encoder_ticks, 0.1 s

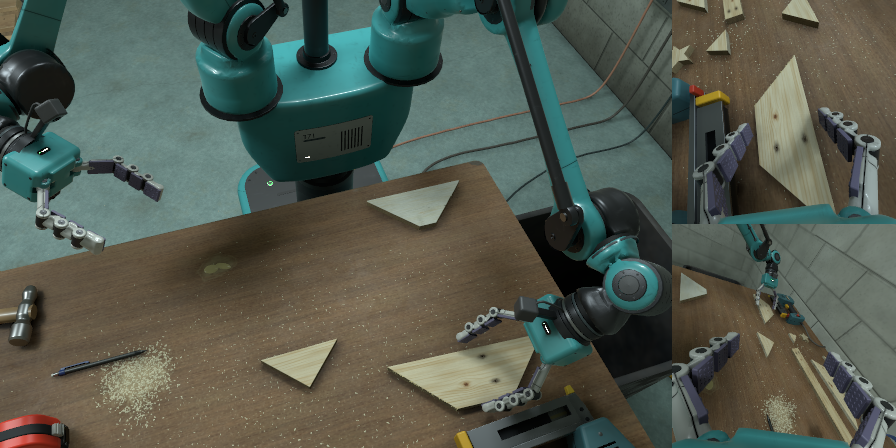R joints 56 21 136 72 104 64, 448 -372 240, 63 71 -31, 77 -54 34, 116. L joints 3 60 122 40 94 85, 704 47 28, -5 -64 -76, -100 7 0, 96. Torso joints 18. Camera 907 -234 803, -55 16 -82, 28 96 0
2684,2287,3596,2865,3228,2780,116,2080,2736,3437,2503,3122,3012,96,18

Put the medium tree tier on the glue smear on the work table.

2684,2287,3596,2865,3228,2780,116,2080,2745,3445,2501,3122,3012,96,18
